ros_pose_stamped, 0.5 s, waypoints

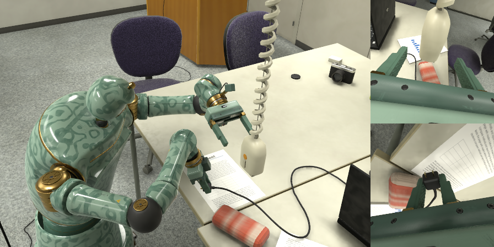R 577 25 821, 39 9 -92, -27 96 -2, 27. L 665 39 1046, 66 -66 -36, -70 -71 1, 90. Camera 802 -893 1768, -26 77 -58, 95 31 0
right_pose: {position: {x: 0.5766, y: 0.0252, z: 0.8210}, orientation: {x: -0.134, y: 0.969, z: 0.020, w: 0.205}}
right_gripper: {position: 0.0267}
left_pose: {position: {x: 0.6650, y: 0.0394, z: 1.0464}, orientation: {x: 0.764, y: -0.312, z: 0.521, w: 0.218}}
left_gripper: {position: 0.0900}

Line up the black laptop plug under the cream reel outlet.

right_pose: {position: {x: 0.5857, y: 0.0314, z: 0.8407}, orientation: {x: -0.375, y: 0.893, z: -0.003, w: 0.249}}
right_gripper: {position: 0.0001}
left_pose: {position: {x: 0.6649, y: 0.0394, z: 1.0465}, orientation: {x: 0.764, y: -0.312, z: 0.521, w: 0.218}}
